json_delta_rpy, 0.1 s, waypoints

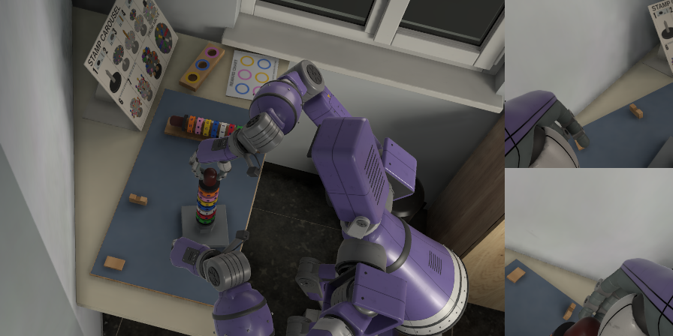R 510 0 303, -1 0 -100, 100 3 -1, 27, tips 14 27 124, 23 68 125, 6 69 125, -10 42 56. L 499 186 247, -5 -34 -94, -99 14 0, 38, tips 15 -11 124, 15 -83 125, 6 -44 74, -10 -40 66. Base. Camera 390 740 1539, 2 -54 -84, -97 -21 12

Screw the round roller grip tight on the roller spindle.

{"right": {"position": {"x": 0.0, "y": -0.3, "z": 0.6}, "rotation": {"roll": 0.0, "pitch": -0.3, "yaw": -24.9}, "grip": 0.12, "thumb": {"thumb_x": 1.5, "thumb_y": 7.5, "thumb_z": -2.0}, "index": {"index_x": 0.0, "index_y": -3.5, "index_z": -1.0}, "middle": {"middle_x": 0.0, "middle_y": -4.0, "middle_z": -1.5}, "ring": {"ring_x": 0.0, "ring_y": 0.1, "ring_z": -0.2}}, "left": {"position": {"x": 0.2, "y": 0.1, "z": 0.0}, "rotation": {"roll": -0.7, "pitch": 0.2, "yaw": -0.2}, "thumb": {"thumb_x": 0.6, "thumb_y": -0.6, "thumb_z": 0.0}, "index": {"index_x": -0.1, "index_y": 0.1, "index_z": 0.0}, "middle": {"middle_x": 0.0, "middle_y": 0.2, "middle_z": -0.4}, "ring": {"ring_x": 0.0, "ring_y": 0.0, "ring_z": 0.1}}, "base": {"forward": -0.2, "left": 0.2, "turn_left": 0.0}}
